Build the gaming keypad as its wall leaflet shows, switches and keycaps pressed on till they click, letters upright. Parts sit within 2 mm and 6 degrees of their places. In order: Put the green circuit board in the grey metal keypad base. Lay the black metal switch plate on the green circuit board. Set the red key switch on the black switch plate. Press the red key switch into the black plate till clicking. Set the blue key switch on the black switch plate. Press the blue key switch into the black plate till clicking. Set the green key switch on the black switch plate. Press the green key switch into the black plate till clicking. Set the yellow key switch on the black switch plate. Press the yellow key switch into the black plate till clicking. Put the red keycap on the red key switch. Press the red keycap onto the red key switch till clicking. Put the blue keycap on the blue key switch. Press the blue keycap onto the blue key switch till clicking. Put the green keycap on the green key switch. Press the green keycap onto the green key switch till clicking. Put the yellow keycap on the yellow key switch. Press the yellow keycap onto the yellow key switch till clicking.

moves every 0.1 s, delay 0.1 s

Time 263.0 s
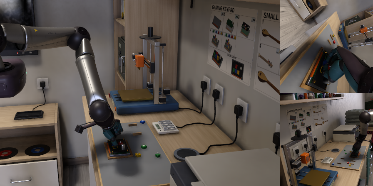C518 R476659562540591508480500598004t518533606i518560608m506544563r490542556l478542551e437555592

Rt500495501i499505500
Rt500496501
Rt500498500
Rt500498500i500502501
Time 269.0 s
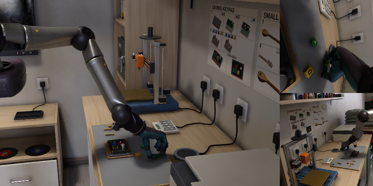C518 R520664544534587464573500569011t518528606i517566608m507544574r490540566l478539559e443554586

Rt500504500i501495500
Ri501495500
Ri500495500
Rt500499500i500499500
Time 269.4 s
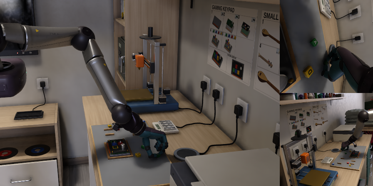C518 R520664544534587464573500569005t518532607i519560608m507544574r490540566l478539559e443554586

Rt500500499i500499499m500500499
Rt500504497i500497497m500500497r500500497l501500498
Rt501505497i501495497
Rm500500497r500500497l501500497
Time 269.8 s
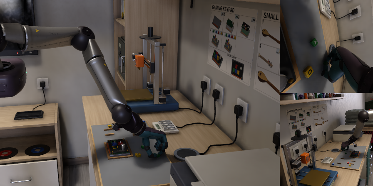C518 R520664544534587464573500569004t518532605i518559607m507544573r490540564l479539558e443554586

R500493499t500505499i501493498m500500497r500500497
R500483499m500500497l501500498
R496472501500501500500i501493497m500500497r500500497l500500498
R490465504500503500500t500505497m500500497l500500498
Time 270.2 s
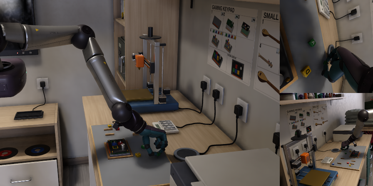C518 R520660544534587464573500568004t518533606i518559608m507544568r490540561l479539555e443551587

R478466510500507500500m500500497r500501497l500500498
R464474517500512500500
R451484523500516500500m500500497r500501498l500501498e457483543
R443492528500518500500
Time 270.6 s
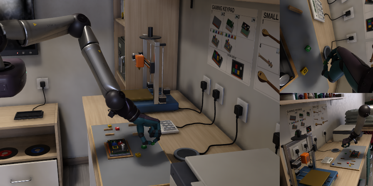C518 R510651549530587460580500560004t518533606i518559608m507544565r490541558l479540553e435541596

R439496529500520500500
R438498529500521500500m500501499r500501499l500501499
R438500529500521500500
R438501528499521500500
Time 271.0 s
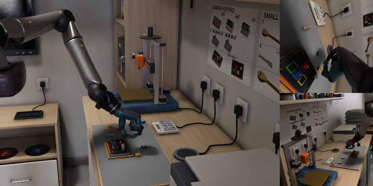C518 R492650557522587456590499543004t518533606i518559608m507544563r490542557l478541552e420539607

R446506524499518500500r499501499l500501499
R460513517499513500500
R476516510500508500500
R489512504
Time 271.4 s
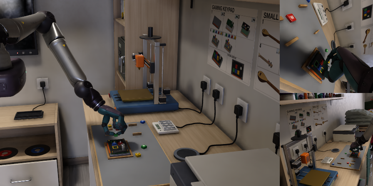C518 R475653565513587452597499524004t518533606i518559608m507545563r489543556l478542551e395544619

hold
hold
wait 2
R500504500500499501500
R499508500
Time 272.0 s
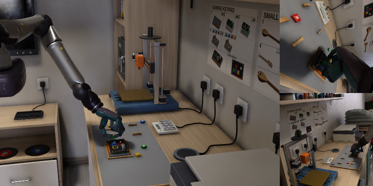C518 R474655565512587452597499523004t518533606i518559608m507545563r489543556l478542551e393545619

R499511499
R499510499500499500500
R499509499
R499507499
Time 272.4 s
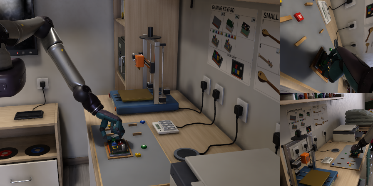C518 R474658566512587451597500524004t518533606i518559608m507545563r489543556l478542551e394549619

hold
R500502499
hold
hold
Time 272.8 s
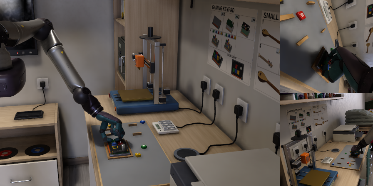C518 R474659566512587452597500524004t518533606i518559608m507545563r489543556l478542551e394550619

Rt500503498i501495497
Rt500501499i500498499
Rt500499500i500501500
Rt500496501i500503500
Rt500494501i499505500
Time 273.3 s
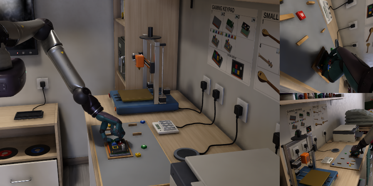C518 R474659566512587452597500524005t518532606i518560607m507545563r489543556l478542551e394550619

hold
hold
Rt500498500i499502501
R499499499
R498491498i500502501
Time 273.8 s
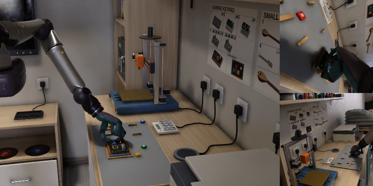C518 R474659566512587452597500524012t518528606i518564607m507545563r489543556l478542551e394550619

R496483498
R489482496t500501500m500499503r500499502l500499501
R483489494m500499506r501497503l501497503
R484499495r500498506l501499504
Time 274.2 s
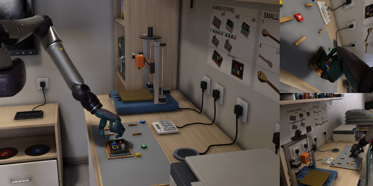C518 R471655565512587452597500524012t518528606i518566608m507544566r490541558l478541552e392545619

R490506497m500500506r500499504l501499506
R496511498m500500505r500500503l501499505
R499514499m500500505r500500502
R499513499r500500502l500500502
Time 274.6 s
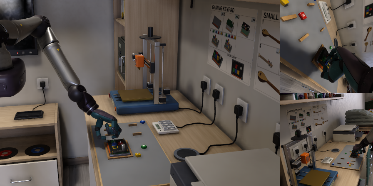C518 R469656564512587452597500524011t518528606i518565606m507544572r490540562l479539558e391547619

R498511499r500500502
Rr500500502l500500501
Ri499502505r500500502
hold
Ri499502506
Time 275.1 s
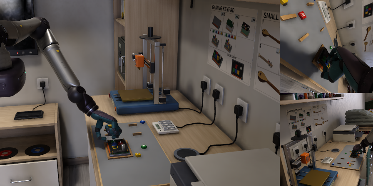C518 R469657564513587452597498524011t518528606i518565605m507544574r490540565l478539559e390549620

R498504500i499503505
R498494500i499504506
R498486508499498502500i499504506
R498480521500497501500i499504504
R497480537500495501500i500501500
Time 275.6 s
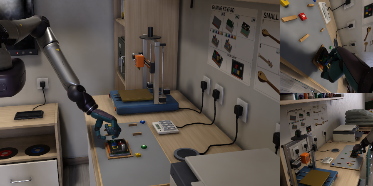C518 R469655566513587452597499525013t518528606i517568611m507544574r490540566l478539559e389544620

R496486550501493501500i500498497
R495494559501492501500
R495498563502491501500
R495500564502491500500
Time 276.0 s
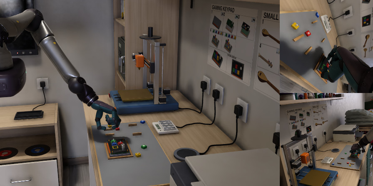C518 R468651580515587454595500531013t518528606i517567609m507544574r490540566l478539559e382540621

R495500564502491500500
R495502563501491500500
R496505561501491501500
R496511550501493501500
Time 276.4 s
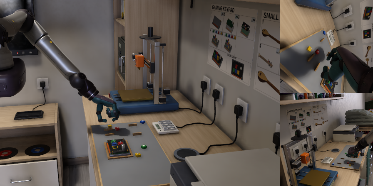C518 R467651601519588457591500541012t518528606i517567608m507544574r490540566l478539559e373541621

R497519532
R498520516501498500500
hold
hold
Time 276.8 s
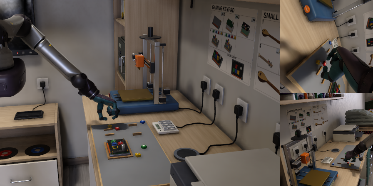C518 R466657615521589459589500546012t518528606i517567608m507544574r490540566l478539559e369548621

hold
hold
R499507499501496500500
R499514499501493500500
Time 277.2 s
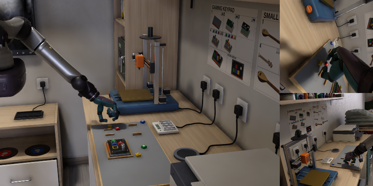C518 R466658615522589459588500547012t518528606i517567608m507544574r490540566l478539559e369548621

R499518498500493500500
R499517499
R499511499500498500500
hold
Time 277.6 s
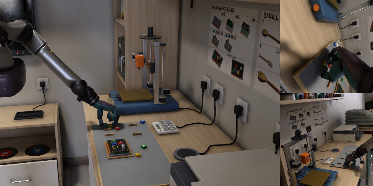C518 R466664615524589461585500552012t518528606i517567608m507544574r490540566l478539559e371553621

hold
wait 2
Rt500504500i501494499
hold
hold
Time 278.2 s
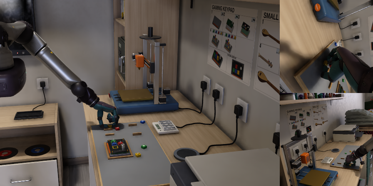C518 R466664615524589461585500553009t518530606i518564608m507544574r490540566l478539559e371553621

R500500499t500502500i501495500
hold
Rt500499500i499500500
Rt500500499i500499499m500500499
